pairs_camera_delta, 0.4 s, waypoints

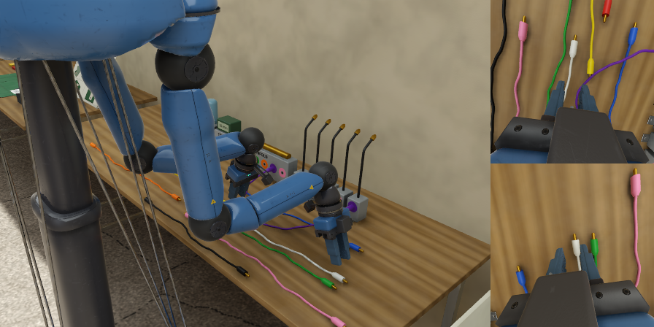R 249 245 1253, 23 96 18, -73 29 -62, 28. L -26 98 1515, -20 74 64, 75 -31 58, 28. Base. Camera 822, 0 -90 -43

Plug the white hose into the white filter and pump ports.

R: position x=-4 y=+19 z=+8 rotation rx=+0.1 ry=+0.4 rz=+0.7 | L: position x=+0 y=+0 z=+0 rotation rx=+0.0 ry=+0.1 rz=+0.1
